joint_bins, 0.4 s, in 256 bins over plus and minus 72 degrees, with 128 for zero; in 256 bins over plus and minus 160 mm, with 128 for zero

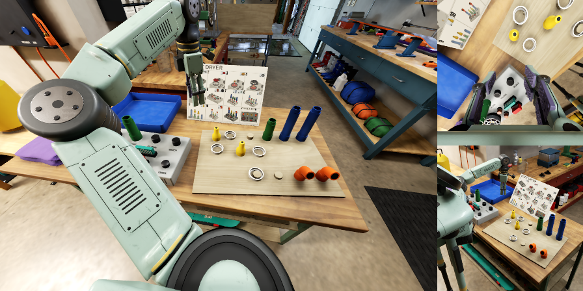R joints -64 117 76 78 66 108 29, 724 181 254, 0 0 -100, -77 -64 0, 56. Torso joints 608. Base. Camera 235 13 519, 69 11 -72, 16 -99 0

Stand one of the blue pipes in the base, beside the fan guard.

146 130 130 128 125 126 116 120 128 128 128 128
